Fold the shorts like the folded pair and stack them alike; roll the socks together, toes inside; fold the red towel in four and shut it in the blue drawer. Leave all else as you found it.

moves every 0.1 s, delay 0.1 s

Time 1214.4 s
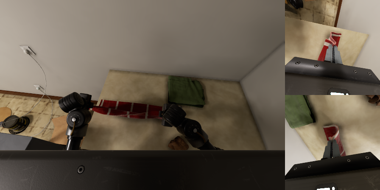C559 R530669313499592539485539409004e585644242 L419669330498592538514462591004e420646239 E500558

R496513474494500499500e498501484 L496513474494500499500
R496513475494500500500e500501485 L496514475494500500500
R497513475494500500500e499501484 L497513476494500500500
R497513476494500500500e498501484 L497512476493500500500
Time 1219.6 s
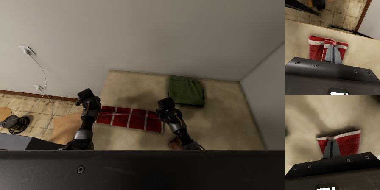C559 R531702322500600501486501401004e558646248 L418703336500600500514500599004e430643262 E500558

R500507500499500500500 L500507500
R500508501 L500508501
R500506501500500500512 L500506502500500500512
R500503503 L500503503
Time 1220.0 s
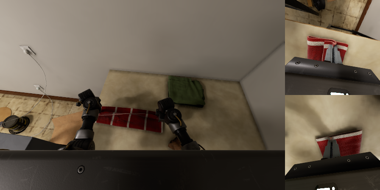C559 R531705322500600500486500401004e558646249 L418705336500600500514500599004e431643262 E500558

R501501505500500500527 L501501505500500500529
R501499508 L501499509
R501499511500500500516 L501499511500500500516
R501499511 L502499511
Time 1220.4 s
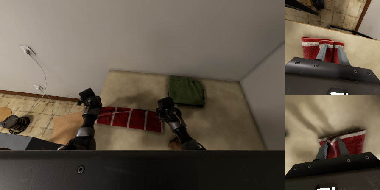C559 R531705324500600501486501401042e557646251 L418705339500600500514500599042e432643265 E500558

R502499510 L502499510
R502497508 L502498508
R501496507500500500504 L501496506500500500504
R500496506 L501496506
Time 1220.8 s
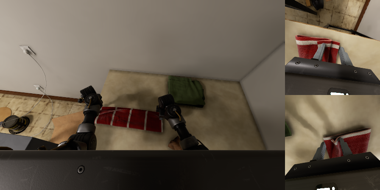C559 R532705328500600501486501401050e556645254 L419705343500600500514500599050e432641268 E500558

R501496505 L500496505
R501498503 L500498503
hold
R500500500
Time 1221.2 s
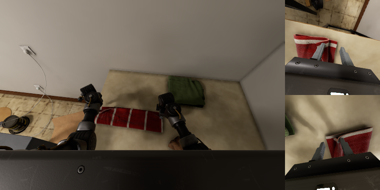C559 R532704330500600500486501401050e556644256 L419704344500600500514500599050e432640270 E500558

hold
hold
R500497500 L501499504
R500494499 L501498508
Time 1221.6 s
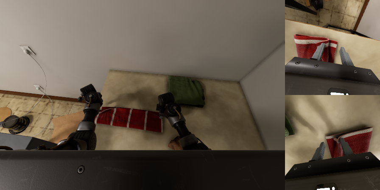C559 R532703330500600501486501401050e556644256 L419704345500600500514500599050e432640271 E500558

R500493498 L502497511
R500493499 L502497511
R500492499 L502496511
R500492499 L501495511
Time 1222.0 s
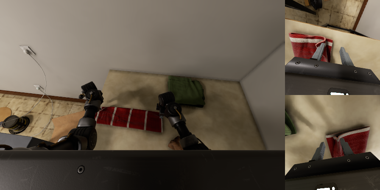C559 R532700330500600501486501401050e556645255 L419702349500600500514500599050e432639274 E500558

R500492499 L501493510
R500493499 L501492509
R500494499 L501492508
R500496499 L501493507
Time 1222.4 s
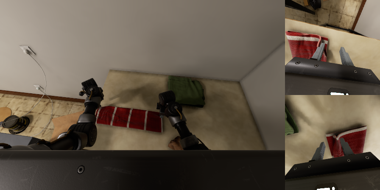C559 R532697329500600501486501401050e556645255 L420700353500600500514500599050e432637278 E500558

R500498499
hold
hold
R502496499502500500500 L503497497501504500500
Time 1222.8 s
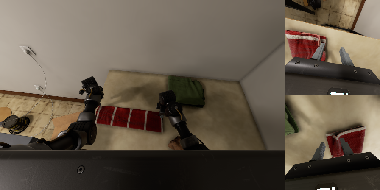C559 R532697329500600501486501401050e556645255 L420698355500600500514500599050e432636280 E500558

R504493498504500500500 L507493494502509500500
R506492497505500500500 L510491492502512500500
R506493496505500499500 L511492491502513500500
R506492496505500499500 L511493492503513500500
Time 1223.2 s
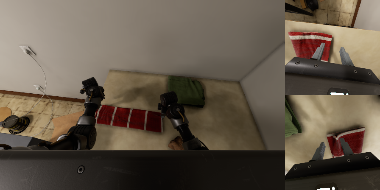C559 R534694328501600507486507401050e560646251 L424695352500600503529497596050e431639275 E500558

R507493496505500499500 L512494492503513500503
R507494496505500500500 L513495492503514500500
R509494496505500499500 L515498490502515501500
R509494494506500499500 L517499489502516501500
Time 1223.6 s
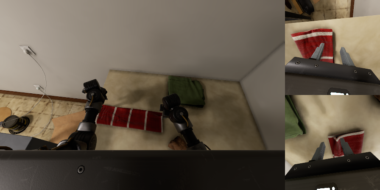C559 R537691327502599513486513402050e563646248 L428693349501600507545494589053e432641270 E500558

R510494494506500499500 L519500489502517501500
R510494494506500500500 L522500488503517502500
R511494493506500499500 L524500487503518502500
R511494492506500499500 L525501487502519502500
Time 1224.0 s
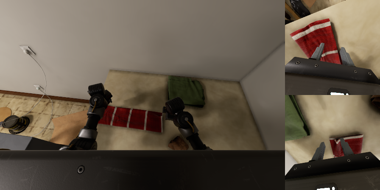C559 R541689324503598522486522403050e570646243 L437693344500599510566492575053e433643263 E500558

R511495492506500499500 L525501487502519502503
R512496492506500499500 L527501487502519502500
R513496493507500499500 L527501486502519501500
R513496492507500500500 L527501487502518501500
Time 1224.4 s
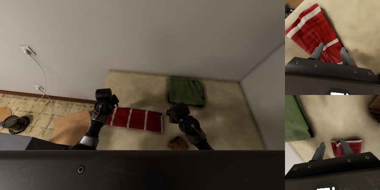C559 R546686320505595532486532406050e584645237 L449694338501599513586493551056e434645255 E500558

R512496493506500500500 L524501488502517502500
R508498495 L515501493502511501500
hold
Re506498506 L500501500
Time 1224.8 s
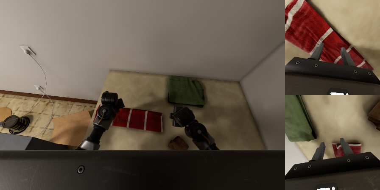C559 R549685318505593537486537408050e591643235 L455694334501599516593493536056e433646252 E500558

R499500501e508497511
Re510496515
Re511496518
Re511495523
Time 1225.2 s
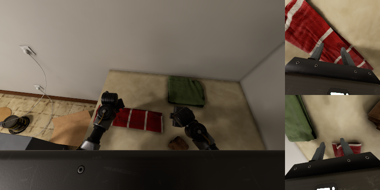C559 R550685318505593537486537408050e591643234 L456694334502599515593493536056e434646251 E500558

Re512495527
Re511495533
Re511494538
R502501497500500499500e509494537
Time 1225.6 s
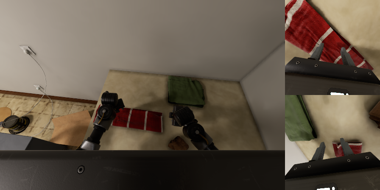C559 R549685320504593537486538408050e591643236 L455694334502599515593493536056e434646252 E500558

R506502495e508494527 L503500499500502500500
R510500494503500499500e511495509 L511500494501508501500
R513499493505500499500e515495495 L519501490502514502500
R514498492506500499500e516495487 L522501488502516502500
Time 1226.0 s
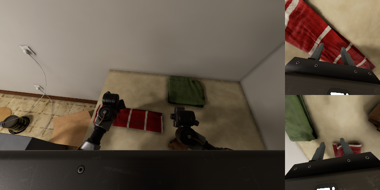C559 R551685317505592540487540409050e595641244 L458694332502599516595493529056e434646250 E500558

R513498493507501499500e513495484 L520503489502516502500
R513498495507501499500e511496481 L518506490502515502500
R512498496507500499500 L516508491502513502500
R512499495506500499500 L516509491502513502500
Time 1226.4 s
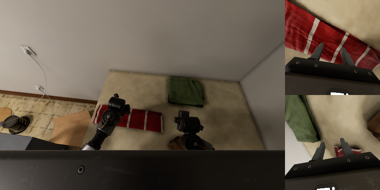C559 R557684315507587549488550414050e601639236 L467697328503598519600497505056e432646247 E500558

R513498495506500499500 L516509492502512502500
R513498495506500499500 L515509492501512502500
R511499496506500499500 L512508493501510502500
R506500498 L507505496501506501500
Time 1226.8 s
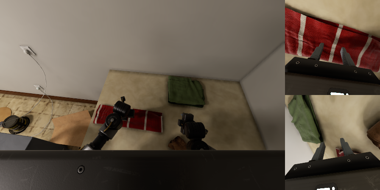C559 R562683313508583555488556418050e604637230 L473700325503598520599499489056e431646247 E500558

hold
hold
hold
L500503500
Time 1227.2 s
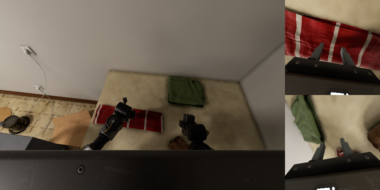C559 R563683312508582557488558419050e606636228 L474701324503598521599500486056e431646247 E500558

L500506500
L500509500
L500510500
L500511500
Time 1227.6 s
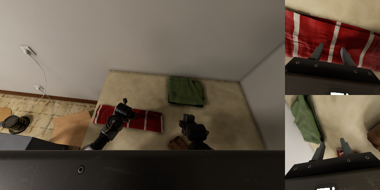C559 R563683313508582557488558419050e606636228 L474704324503598521599500486056e431646247 E500558

L500511500
L499509501
L499507501
L499505500
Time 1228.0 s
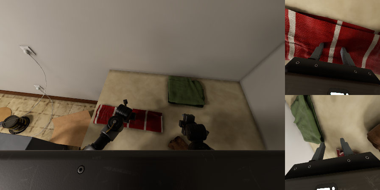C559 R563683313508582557488558419050e606636228 L474708325503598521599500486056e432646247 E500558

R500500500
hold
hold
L499504500499500500494
